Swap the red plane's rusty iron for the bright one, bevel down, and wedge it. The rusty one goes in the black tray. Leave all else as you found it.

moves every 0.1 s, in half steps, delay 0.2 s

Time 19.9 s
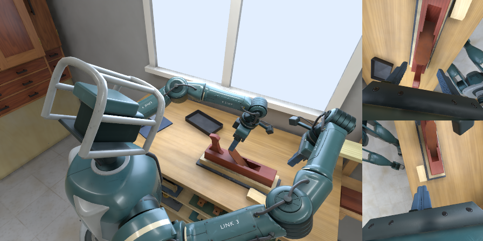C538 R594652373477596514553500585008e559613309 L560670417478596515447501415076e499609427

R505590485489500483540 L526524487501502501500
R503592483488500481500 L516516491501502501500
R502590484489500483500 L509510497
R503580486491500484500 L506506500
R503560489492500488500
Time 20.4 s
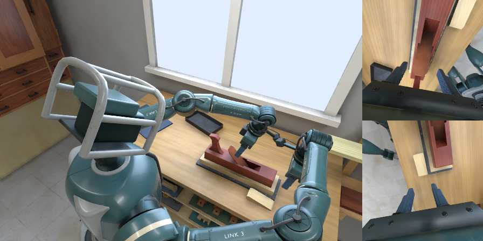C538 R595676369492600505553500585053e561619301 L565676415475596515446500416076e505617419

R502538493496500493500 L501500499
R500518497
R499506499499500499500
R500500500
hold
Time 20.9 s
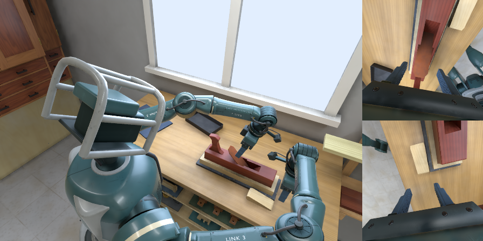C538 R595685367499600501553500585057e561622300 L566676414476596515446500416076e505618418

L499502501500500500490
L494514503
L491528505
L488544508501498501500
L486552508
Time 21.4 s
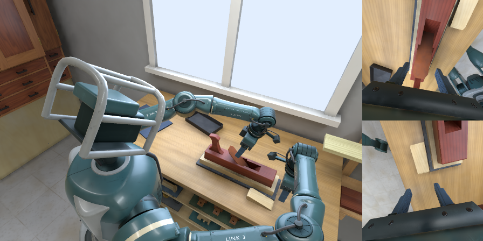C538 R595685367499600501553500585057e561621300 L565679415476596516446500416066e505618420

L487546507
L490534507
L496518504
hold
hold
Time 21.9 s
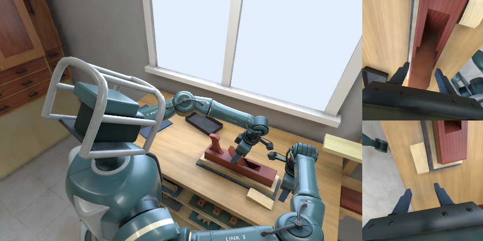C538 R595685367499600501553500585057e561621300 L562689417475595516447500415066e504621425

L500500500500500500460
L500500500500500500460
L500500500500500500460
L500500500500500500460
L500500500500500500460
L500500500500500500490
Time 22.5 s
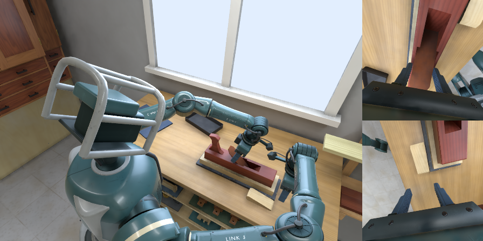C538 R595685367499600501553500585057e561621300 L562689417475595516447500415048e504621425

L500500500500500500490
L496496501500500500490
L493492504
L491488505
L493490504
L496494501
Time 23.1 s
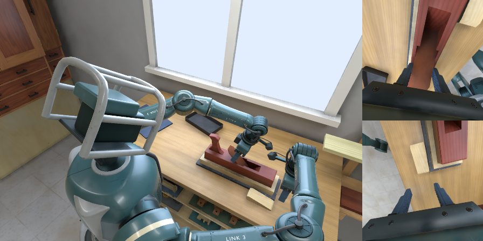C538 R595685367499600501553500585057e561621300 L561688417475596516447500415047e503619426

hold
hold
L490484507
L480470514
L468456519
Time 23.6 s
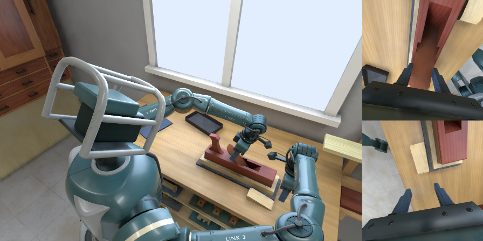C538 R595685367499600501553500585057e561621300 L560686418475595516447500415047e502617428

L464442523
L471424519e467448523
R497500500 L485416519499500499500e471452510
R486508508 L507430540493500493500
R472518520 L525454567489500486500
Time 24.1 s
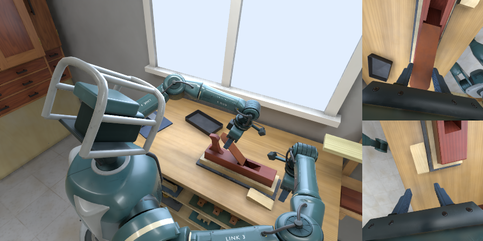C538 R595685367499600501553500585057e561621300 L553667424477596515446500416047e494605435

R452530534 L531478589488500481500
R438538545 L528494594488500478500
R435546545e500508530 L514504594488502478500
R441550542e499508531 L497514593489504480500
R461542531 L479526591489504483500
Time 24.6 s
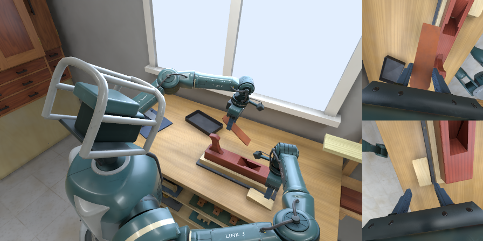C538 R582694376499600501553500585057e562623305 L559664446492600505446500416047e487607446

R481530518 L466532584489504483500
R493518507 L461534581491506481500
R497510503 L459534582491506481500e432520559
R499504501 L461534581491504484500e438524548
L459534579491504484500e439530543
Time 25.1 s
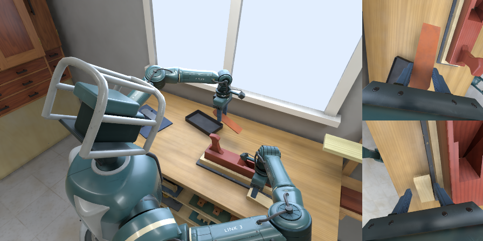C538 R576701381498600501553500585057e562626309 L550672470509599496442502418047e470612464

R500500500 L459534579491506484500e442534538
L461532581491504481500e449536534
L461534581491504481500e455538528
L459534582491506484500e464538520
L461532581492504483500
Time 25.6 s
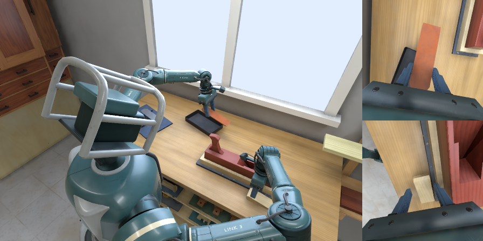C538 R576702381498600501553500585057e562626310 L539682492524596487439504421047e455621473

L464536578492504483500
L470548564493504487500
L477560546495502491500
L489552524497502494500
L497534508
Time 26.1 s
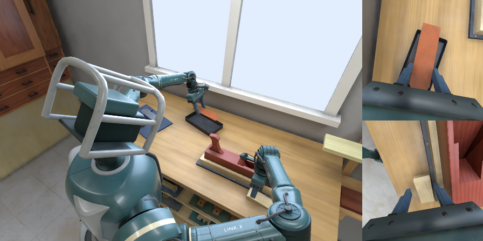C538 R576702381498600501553500585057e562626309 L529695511535591479437506423047e452633476

L500516500
L500508500
hold
hold
L499498499
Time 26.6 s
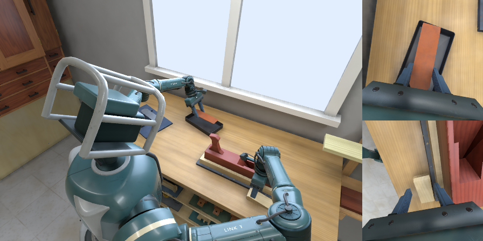C538 R576702381498600501553500585057e562626309 L529700512536591479436507423047e453636476

hold
hold
L500498500499500499500
hold
L500500500
R499506499 L499508499
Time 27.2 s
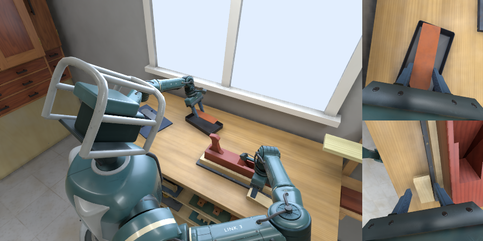C538 R576702381498600501553500585057e562626309 L529700512536591478436507423047e453636476

R499514499 L497518497
R500522497 L497526497
R501528499 L499530499
R500530500 L501530499
R500526500 L501530499
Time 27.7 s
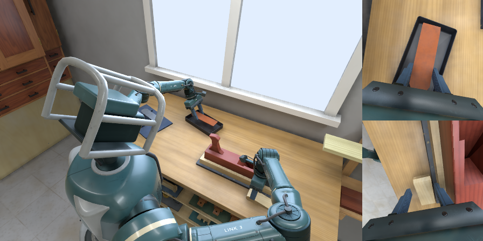C538 R576706381498600501553500585057e562628310 L528706512536591478436507423047e453639476

R500520500 L500524500
R499514499 L500518500
R496508496 L500508500
R495504491 L501504499500498500510
R495502489
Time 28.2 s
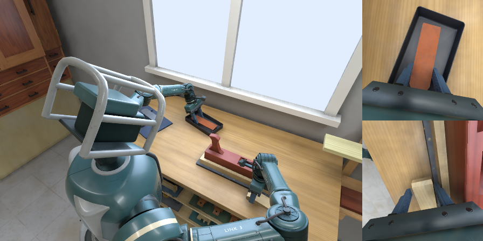C538 R575711380498600501553500585057e562631310 L528712512536591478436507423047e455642475

R493502487 L499504499500500500500
R495504489
R496506493
R497508497
R499510499
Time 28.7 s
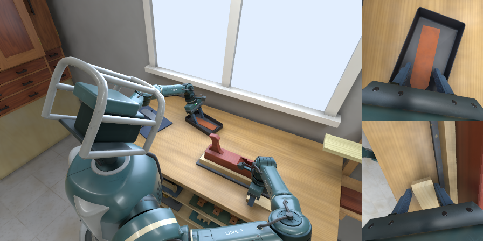C538 R574712377498600501553500585057e562630307 L529712512536591479437507423057e454642475

R500508500
hold
hold
R500502500500500500460
R500502500500500500460
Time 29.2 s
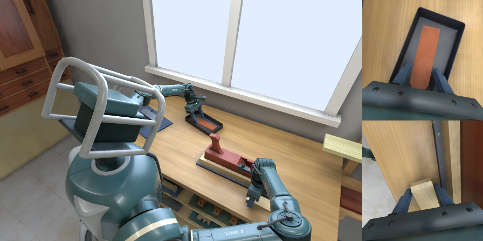C538 R573713377498600501553500585057e562631307 L529712512536591479437507423057e454642475

R500500500500500500460
R500500500500500500490
R500500500500500500490
R500500500500500500490
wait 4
R500484500 L499490499
R499466501 L497470500
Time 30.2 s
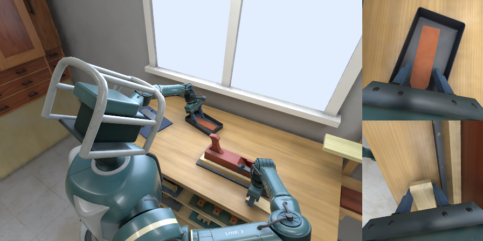C538 R573714377498600501553500585047e562631307 L529712512536591479437507423057e454642475

R499442501 L497442500
R501426499 L494424500499500499500
R511414498504500504500 L477420496495502494500e459460509
R520412495507500510500 L458426493488506490519
R533418491511500517500 L438452490479508484500
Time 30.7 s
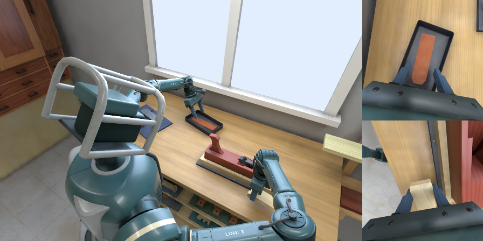C538 R575697377497600502553500585047e562624304 L526696511538590477437507423057e448634477

R547426489512500522500 L425474488475510479500
R554430488515500525500 L417488487474510481500
R554434488516500526500 L420490488474510481500
R554438488516502526500 L418488486474510478500
R550446489515502522500 L420488488474510478500
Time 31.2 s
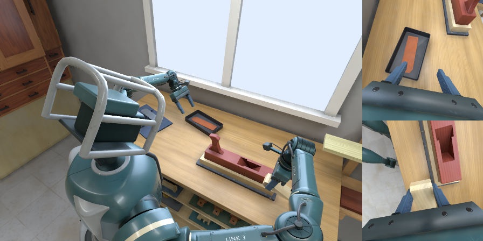C538 R587677374477596514553500585047e562622302 L507688508549575456431502427076e428636479

R536460491509500516500 L425490491477508481500
R523472495507500510500 L431490491479508484500
R511488498504500504500 L446492493483506488500
R504496499501500501500 L466494496489504491500
L484498498
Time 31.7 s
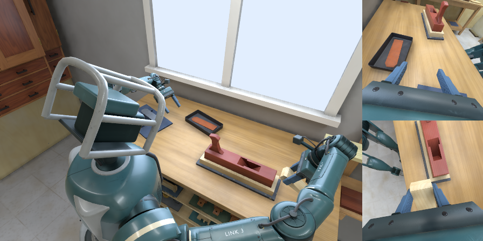C538 R596667373465591523553500585047e561623308 L488685505557556439427501432076e416639477

L496500498497502500500
hold
hold
hold
B498503500
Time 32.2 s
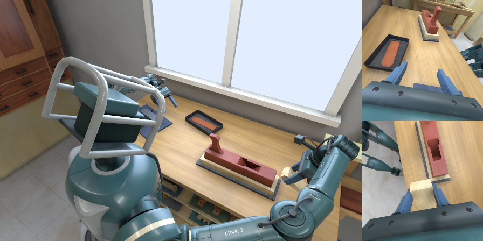C538 R596667373464591523553500585047e561623308 L485685505557553437426500433076e416639477

B495508500
B492515500
B489520500
B486525500
B483529500
B481532500
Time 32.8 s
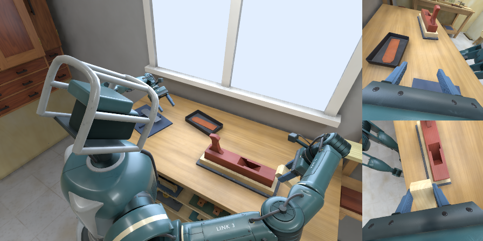C538 R589667377464591523553500585047e553623314 L479685509557553437426500433076e408639482

B480534500
B480535500
B480535499
B481534499
B482532500
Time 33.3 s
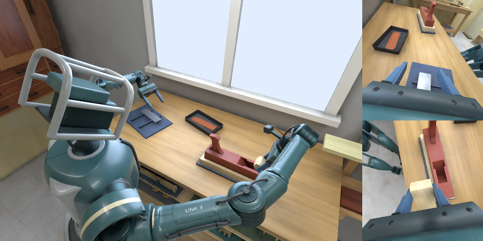C538 R571667388464591523553500585047e535623325 L461685521557553437426500433076e389639494

B483529500
B485525500
B488520500
B491515500
B495509500
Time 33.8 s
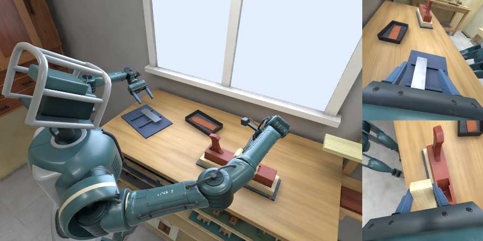C538 R556667398465591523554500584047e520623334 L445685530557553437426500433076e375639503

B498504500
hold
hold
hold
hold
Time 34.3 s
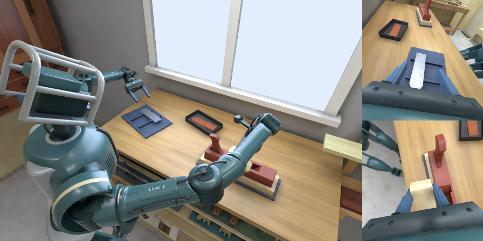C538 R553667400464591523554500584047e518623336 L442685532557553437426500433076e372639505

L500510500
L499522501
L499534501
L499540501
L499534501
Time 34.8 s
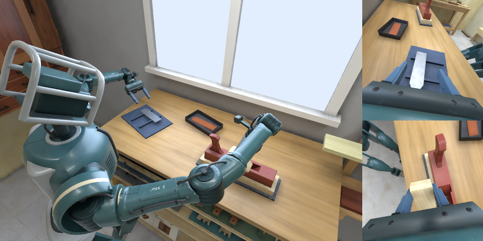C538 R552667400464591523554500584047e518623336 L442689533556553437425500433076e374641505

L499522501
L500512500
L500506500
hold
hold
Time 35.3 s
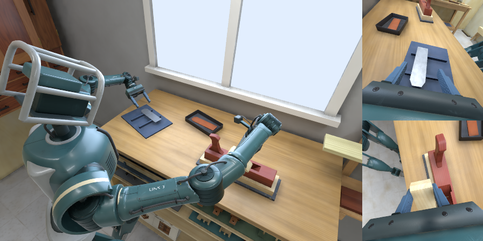C538 R552667400464591523554500584047e518623336 L442695533556553437425500433076e376643505

hold
L500510500500498500490
L501522501
L501536501
L503546503
L503548503
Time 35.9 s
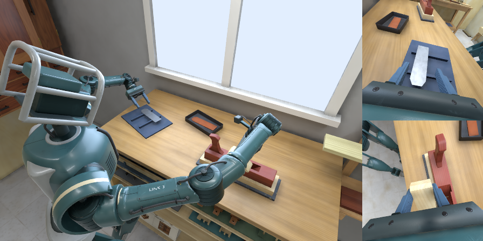C538 R552667400464591523554500584047e518623336 L442698533557553437426500433066e377644505

L501544501
L500534500
L500522500
L501512501501498501500
hold
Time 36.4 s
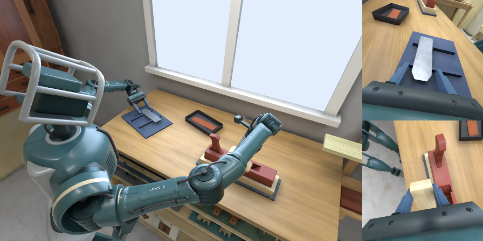C538 R552667400464591523554500584047e518623336 L442709533557553437426500433066e383650505

hold
L499502499500500500460
L499502499500500500460
L500502500500500500460
L500502500500500500460
